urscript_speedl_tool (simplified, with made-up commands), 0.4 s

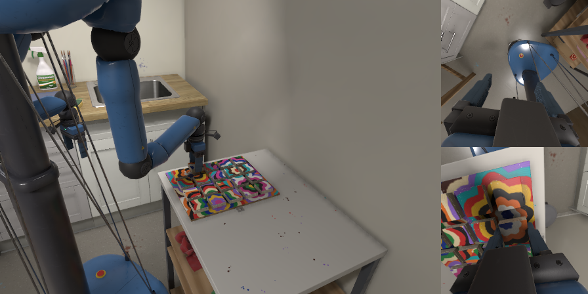R -74 672 1019, 0 100 0, -43 0 90, 53. L -573 637 1044, 0 100 0, 83 0 -56, 94. Base. Camera 1571, 2 49 87, 100 -5 0

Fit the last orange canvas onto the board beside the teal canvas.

right: speedl(in_tool([0.002, 0.004, 0.002, 0.01, 0.00, -0.02]), a=5)
right: rq_move(138)
left: speedl(in_tool([0.000, 0.000, 0.000, 0.00, 0.00, 0.00]), a=5)
left: rq_move(0)
set_base([0.000, 0.000, 0.000])
